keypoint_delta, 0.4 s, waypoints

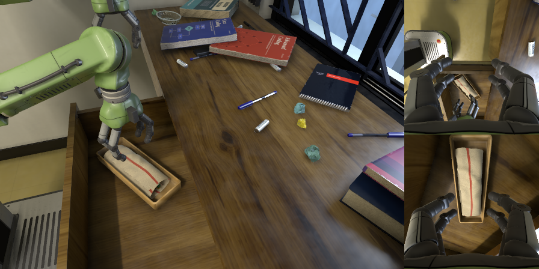R -181 480 466, 0 100 0, 64 0 77, 62, tips 18 -39 147, 18 39 147, -18 39 147, -18 -39 147. L -242 340 744, 0 100 0, 96 0 29, 72, tips 18 44 147, 18 -44 147, -18 -44 147, -18 44 147. Base. Camera 1256, 0 69 72, 100 0 0

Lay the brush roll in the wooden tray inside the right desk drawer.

R497507492508497458475502536t500487500i500513500m500513500r500487500 L500500500496500499504500501t500499500i500500500r500500500 B500500500
